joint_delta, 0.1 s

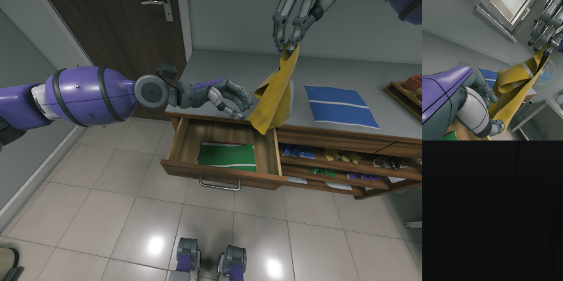R joints 120 29 -57 65 132 -110 -58, 490 -95 1108, -25 17 -95, -44 86 27, 0, tips 12 45 125, 22 49 125, 3 52 127, -13 47 122. L joints 102 53 -86 118 107 -13 44, 458 -35 970, -33 -88 -34, -94 35 0, 33, tips 15 -23 124, 21 -71 125, 4 -71 126, -13 -72 122. Torso joints 358. Base. Head 8 56. Camera 177 10 1225, 55 8 -83, 14 -99 0

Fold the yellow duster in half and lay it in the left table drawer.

R500500500500500499499500t508535482i496478489m502486493r500500500 L537482445505435538573501t500501500i500500500m500500500r500500500 E500499
